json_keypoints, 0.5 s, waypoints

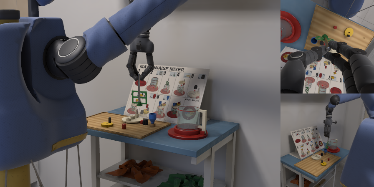R 534 -112 251, -6 5 -100, -43 90 7, 0, tips 0 -11 176, 15 12 178, -15 1 176. Camera -806 -1283 514, 74 64 -19, 66 -75 0
{"arm": {"points": [540.5, -118.5, 370.2, 538.2, -121.0, 249.8, 529.5, -103.1, 251.3], "thumb": [0.0, -10.5, 175.6], "index": [15.2, 11.5, 178.3], "middle": [-15.2, 0.8, 175.8]}}

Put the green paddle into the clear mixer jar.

{"arm": {"points": [608.5, -291.9, 400.2, 607.3, -296.1, 279.8, 600.2, -277.4, 280.9], "thumb": [0.0, 0.9, 170.6], "index": [15.2, -0.4, 173.8], "middle": [-15.2, -5.2, 173.0]}}
